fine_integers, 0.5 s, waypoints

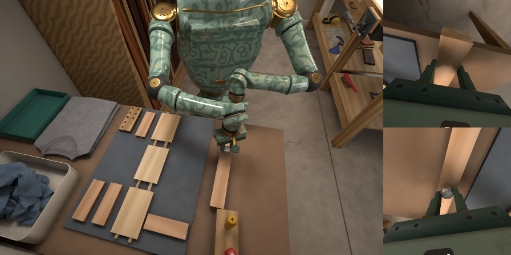R 515 -31 875, 0 0 -100, 18 -98 0, 30. L 364 21 841, 34 -11 -93, 32 95 0, 50. Base. Camera 913 -185 1569, -60 2 -80, 8 100 -3
51465,-3061,87489,31244,2905,28,2951,36351,2124,84071,4535,27438,-840,4956,0,0,0

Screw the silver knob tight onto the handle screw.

51409,-3122,87030,28075,-13987,99,54,36381,2127,84113,4535,27426,-837,3951,-17,15,3
